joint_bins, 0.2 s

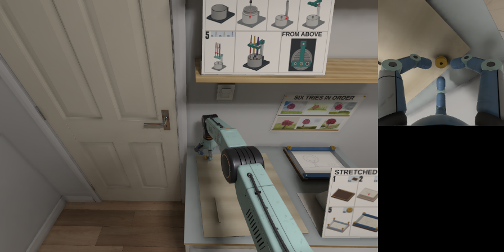R joints -9 74 32 -1 68 -5, 689 110 39, 0 0 -100, 97 24 0, 39, tips 0 -27 133, 24 13 132, -24 14 133. Torso joints 307. Base. Camera 56 211 771, 78 1 -63, 1 -100 0

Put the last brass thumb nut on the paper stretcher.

128 132 123 128 130 128 70 128 128 128 128 128 128 128 128 128 128 128 128 128
